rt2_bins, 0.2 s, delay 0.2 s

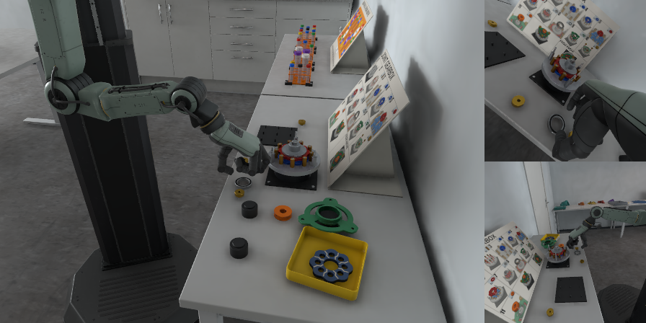R 259 366 38, 0 -1 -100, 36 93 -1, 30, tips 21 22 134, 22 89 130, 8 53 89, -14 49 79. Base. Camera 1046 167 603, -81 20 -54, 25 97 -2

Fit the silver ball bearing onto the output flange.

0 128 128 128 128 128 128 191 128 129 127 128 128 128 128 128 128 128 128 128 128 128 128
